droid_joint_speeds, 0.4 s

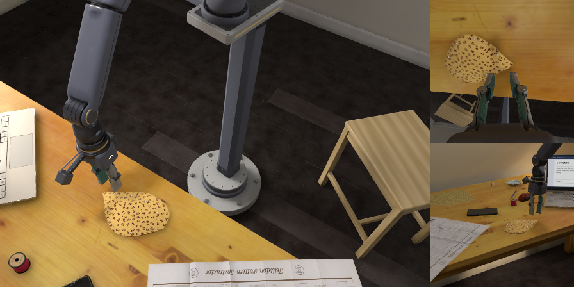R joints 1 67 15 74 -12 42 3, 619 87 60, -3 9 -100, 19 -98 -10, 31. Camera 855 572 827, -50 -38 -77, -66 75 6

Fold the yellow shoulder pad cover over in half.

[0.04, 0.22, 0.03, -0.33, -0.01, 0.12, -0.14, 0.68]
